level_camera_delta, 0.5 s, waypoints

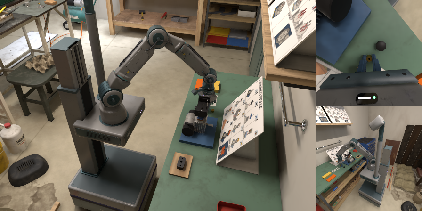R 275 971 1157, 0 100 0, -48 0 88, 16. Base. Camera 987, 0 63 77, 100 0 0

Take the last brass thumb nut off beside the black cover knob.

R500500500500500500514 B500500500
